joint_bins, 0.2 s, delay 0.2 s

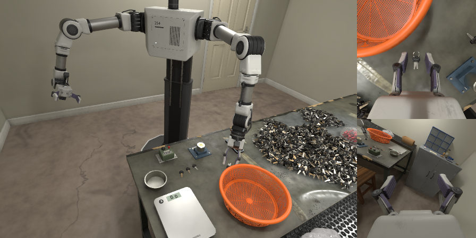R joints 92 35 73 87 -86 -6, 609 -355 228, 55 83 -7, 77 -48 41, 96. L joints 94 36 83 -56 14 -160, 543 502 43, 39 -2 -92, -3 -100 1, 42. Torso joints 823. Camera 1281 459 727, -80 -25 -54, -33 94 5

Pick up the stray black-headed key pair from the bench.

128 128 128 128 128 128 255 125 127 126 128 130 128 112 128
